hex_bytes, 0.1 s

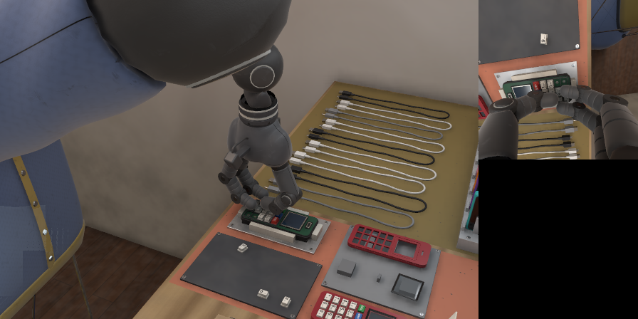R 44 549 759, 6 99 8, -79 0 61, 0, tips 0 -11 159, 15 12 161, -15 8 159. Camera 573, 0 52 86, 100 -1 0

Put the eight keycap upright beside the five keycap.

800800800800800800FE88007EC801800819806800814801
